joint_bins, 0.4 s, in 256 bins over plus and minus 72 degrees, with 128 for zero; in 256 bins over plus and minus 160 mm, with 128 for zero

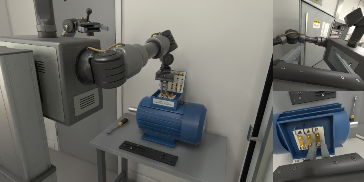R joints 101 8 -121 48 -75 28 121, 675 -211 302, 0 1 -100, -17 99 1, 15. L joints 72 29 -24 116 -58 44 -89, 370 61 673, -46 -89 -7, -88 46 -6, 110. Torso joints 778. Base. Camera -394 -632 701, 81 47 -33, 51 -86 2

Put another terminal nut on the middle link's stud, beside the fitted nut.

135 149 144 171 126 105 148 35 128 128 128 128 128 128 128 255 128 128 128 128
